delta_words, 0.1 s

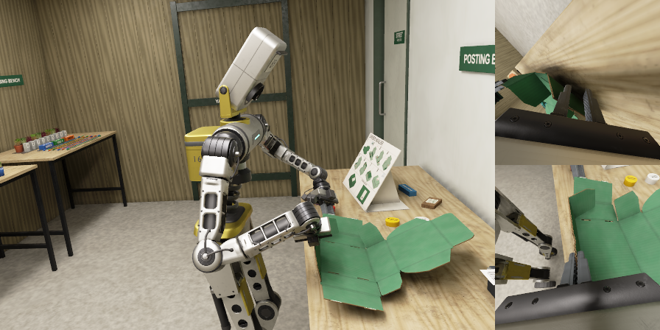R 171 566 1158, 21 70 68, 98 -16 -13, 3. L 275 628 1454, 8 70 -71, 74 44 51, 25. Base. Camera 1476, -2 25 97, 100 8 0

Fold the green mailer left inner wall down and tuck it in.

R left 9 down 13 away 4 ccw 1 tipright 3 close 3 L right 34 up 3 near 6 tipnear 5 cw 7 tipright 2 open 1 B500500500
